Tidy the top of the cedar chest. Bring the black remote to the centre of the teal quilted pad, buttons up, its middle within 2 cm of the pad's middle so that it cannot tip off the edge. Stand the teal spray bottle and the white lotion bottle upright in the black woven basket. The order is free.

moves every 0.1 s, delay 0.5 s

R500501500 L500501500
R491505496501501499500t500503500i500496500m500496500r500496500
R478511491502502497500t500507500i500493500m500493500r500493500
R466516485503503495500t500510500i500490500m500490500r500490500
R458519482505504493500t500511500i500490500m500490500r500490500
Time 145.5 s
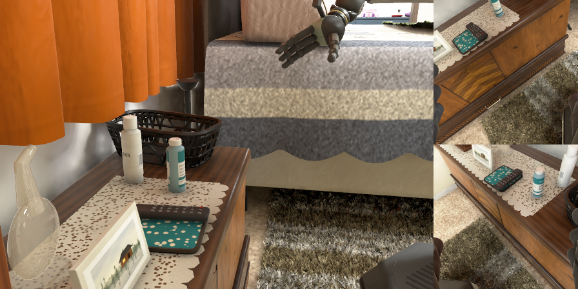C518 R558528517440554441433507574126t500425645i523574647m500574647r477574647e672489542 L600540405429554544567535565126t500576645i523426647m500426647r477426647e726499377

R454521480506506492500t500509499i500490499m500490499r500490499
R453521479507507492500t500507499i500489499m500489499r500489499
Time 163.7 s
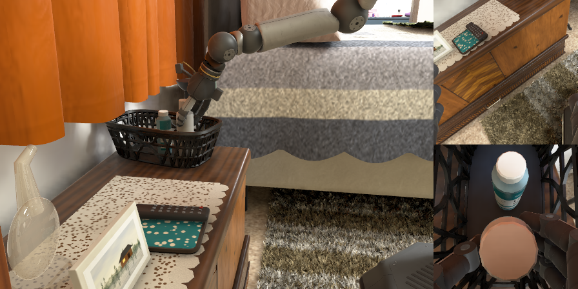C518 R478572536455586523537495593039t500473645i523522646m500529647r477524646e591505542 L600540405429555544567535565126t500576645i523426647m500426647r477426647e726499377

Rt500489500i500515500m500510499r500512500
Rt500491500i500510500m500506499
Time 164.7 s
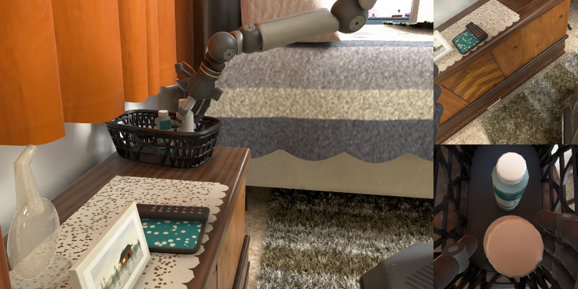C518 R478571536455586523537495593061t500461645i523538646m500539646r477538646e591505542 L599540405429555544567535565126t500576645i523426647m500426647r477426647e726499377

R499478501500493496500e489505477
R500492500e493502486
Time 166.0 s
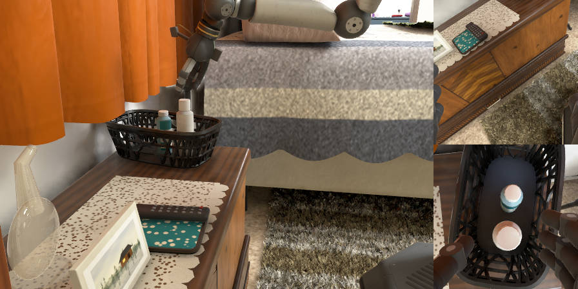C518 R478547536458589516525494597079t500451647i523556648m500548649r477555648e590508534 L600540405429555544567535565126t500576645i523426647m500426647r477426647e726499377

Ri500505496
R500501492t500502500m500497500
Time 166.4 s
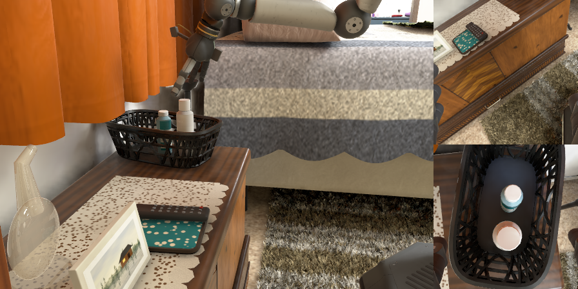C518 R478547536458589516525494597126t500426646i523598633m500574647r477598633e590508534 L600540405429555544567535565126t500576645i523426647m500426647r477426647e726499377

R500508453499499499500t500510499m500490499
R500508449499498499500t500509499m500490499
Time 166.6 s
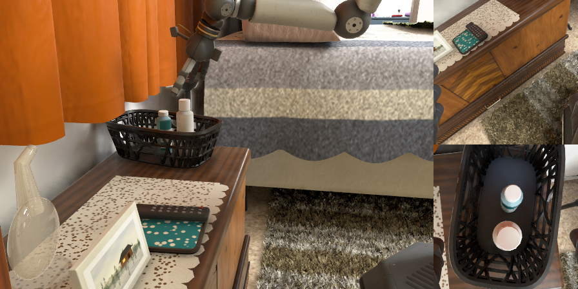C518 R478547536458589516525494597126t500425645i523602630m500574647r477602630e590508534 L600540405429555544567535565126t500576645i523426647m500426647r477426647e726499377

R500509448499497499500t500508499m500490499
R500509447t500506500m500489500
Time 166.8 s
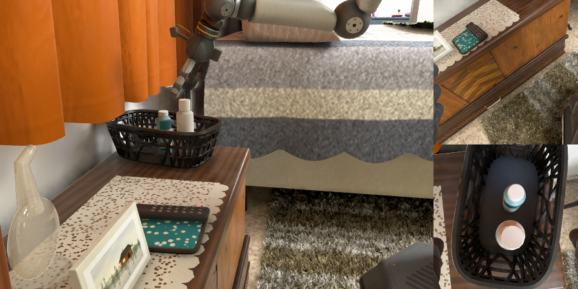C518 R478548532458589516525494597125t500427646i523602629m500570647r477602629e590508533 L600540405429555544567535565126t500576645i523426647m500426647r477426647e726499377

R500509447500498499500t500506500m500489500e484497487
R500508448500497499500t500507500m500494501e482496485
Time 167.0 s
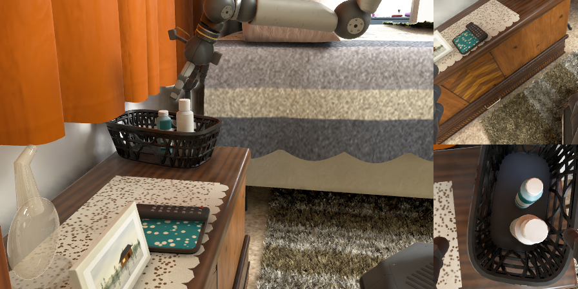C518 R478550521459590515524495597112t500434646i523603629m500563647r477602629e589508531 L600540405429555544567535565126t500576645i523426647m500426647r477426647e726499377

R500508448499497499500t500508499m500495500e484497481
R501509447498497499500t500508500m500495500e486498476
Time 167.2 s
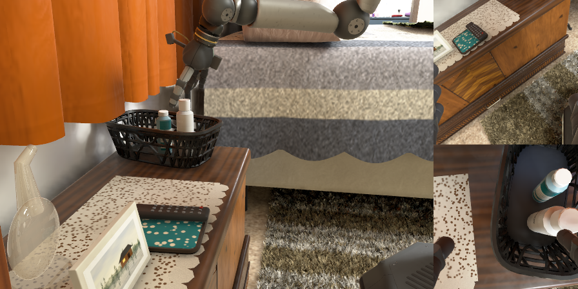C518 R477551510459590514522495597101t500439645i523603629m500557646r477602629e587508529 L600540405429555544567535565126t500576645i523426647m500426647r477426647e726499377

R500509448499497499500t500509500m500496500e487497473
R500508448499497499500t500501500i500499501m500494500r500499501e485495472
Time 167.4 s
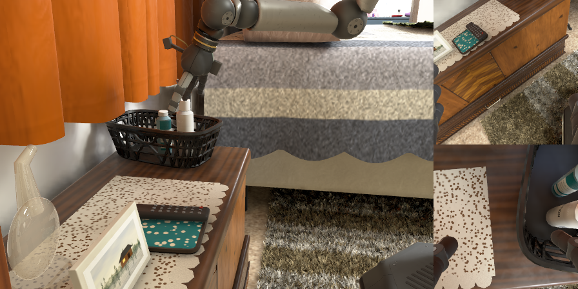C518 R477553498459590514521494598092t500442645i523603629m500551646r477602629e583507527 L600540405429554544567535565126t500576645i523426647m500426647r477426647e726499377

R500508448499498499500t500498500i500500499m500499500r500501500
R500509448499498499500t500499500i500500499
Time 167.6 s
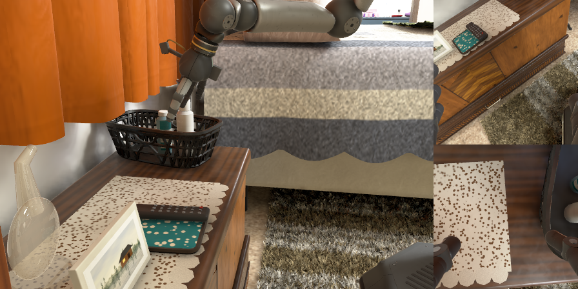C518 R477555487460591513519494598085t500446645i523603629m500548647r477602629e579506523 L600540405429555544567535565126t500576645i523426647m500426647r477426647e726499377

R500509448t500504500i500501499
R500507454499498500500t500506500i500500501m500492500r500498502
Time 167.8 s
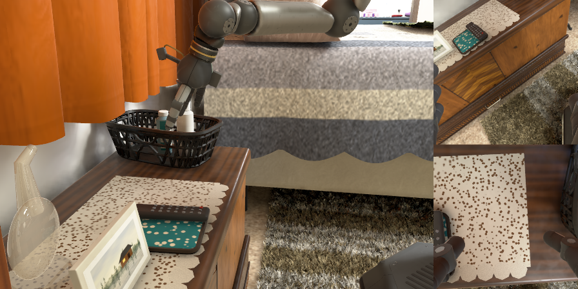C518 R477557475460591512516495598077t500450645i523603629m500545647r477602629e577506518 L600540405429555544567535565126t500576645i523426647m500426647r477426647e726499377

R500505464t500502500i500501500m500501500r500499501
R501504477t500501500i500499501m500499500
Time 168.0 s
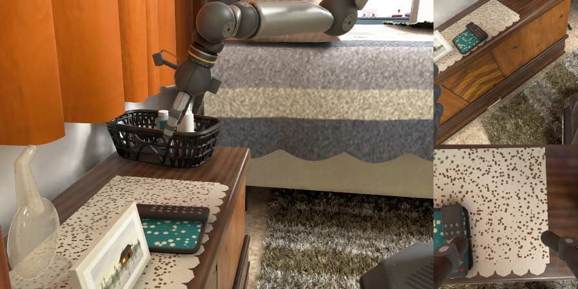C518 R477558463461591511515495599075t500450645i523602630m500543647r477602629e573504511 L600540405429555544567535565126t500576645i523426647m500426647r477426647e726499377

R501502490500500500500t500501500m500504500
hold
